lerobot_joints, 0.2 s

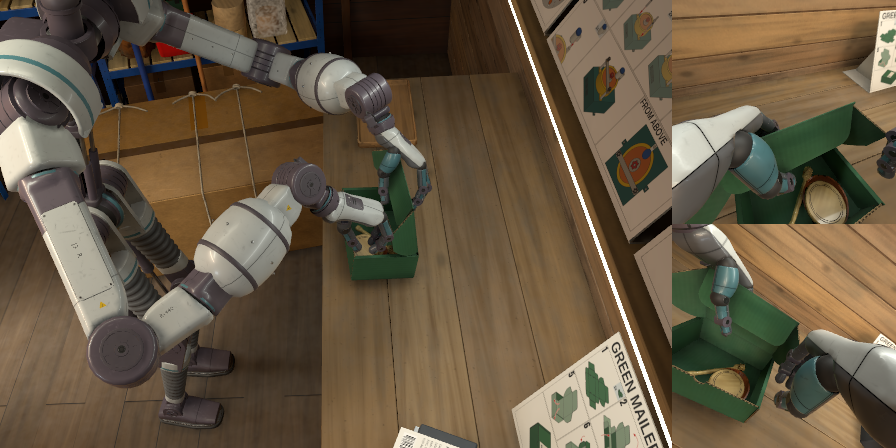R joints 47 51 -49 121 34 -76 49, 623 -186 160, 4 1 -100, 99 13 4, 13, tips 22 41 153, 33 74 155, 9 75 155. L joints 52 27 -48 99 45 -76 64, 691 -19 135, -21 -46 -86, -97 -3 26, 45, tips 21 -33 153, 34 -97 155, 9 -99 154. Torso joints 561. Base. Camera 693 -1173 1278, -9 68 -73, 100 7 -5
{"right_j1.pos": 47.3, "right_j2.pos": 50.6, "right_j3.pos": -48.6, "right_j4.pos": 121.1, "right_j5.pos": 33.6, "right_j6.pos": -76.0, "right_j7.pos": 48.6, "right_grip.pos": 11, "right_thumb_x.pos": 21.6, "right_thumb_y.pos": 41.4, "right_thumb_z.pos": 153.2, "right_index_x.pos": 33.3, "right_index_y.pos": 74.5, "right_index_z.pos": 154.8, "right_middle_x.pos": 9.4, "right_middle_y.pos": 74.9, "right_middle_z.pos": 154.6, "left_j1.pos": 51.8, "left_j2.pos": 27.2, "left_j3.pos": -47.9, "left_j4.pos": 99.4, "left_j5.pos": 45.1, "left_j6.pos": -76.0, "left_j7.pos": 64.0, "left_grip.pos": 37, "left_thumb_x.pos": 21.3, "left_thumb_y.pos": -32.8, "left_thumb_z.pos": 153.4, "left_index_x.pos": 33.6, "left_index_y.pos": -97.0, "left_index_z.pos": 154.9, "left_middle_x.pos": 8.6, "left_middle_y.pos": -98.6, "left_middle_z.pos": 154.4, "t1.pos": 560.7, "forward.pos": 0.0, "left.pos": 0.0, "turn_left.pos": 0.0}

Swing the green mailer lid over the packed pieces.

{"right_j1.pos": 48.7, "right_j2.pos": 51.0, "right_j3.pos": -50.1, "right_j4.pos": 121.0, "right_j5.pos": 35.9, "right_j6.pos": -75.1, "right_j7.pos": 42.6, "right_grip.pos": 6, "right_thumb_x.pos": 21.6, "right_thumb_y.pos": 44.9, "right_thumb_z.pos": 153.2, "right_index_x.pos": 33.3, "right_index_y.pos": 70.0, "right_index_z.pos": 154.8, "right_middle_x.pos": 9.3, "right_middle_y.pos": 71.4, "right_middle_z.pos": 154.6, "left_j1.pos": 51.8, "left_j2.pos": 27.2, "left_j3.pos": -47.9, "left_j4.pos": 99.3, "left_j5.pos": 45.3, "left_j6.pos": -75.9, "left_j7.pos": 63.8, "left_grip.pos": 35, "left_thumb_x.pos": 21.3, "left_thumb_y.pos": -34.2, "left_thumb_z.pos": 153.3, "left_index_x.pos": 33.3, "left_index_y.pos": -94.6, "left_index_z.pos": 154.7, "left_middle_x.pos": 8.6, "left_middle_y.pos": -98.1, "left_middle_z.pos": 154.3, "t1.pos": 560.6, "forward.pos": -0.1, "left.pos": 0.0, "turn_left.pos": 0.0}
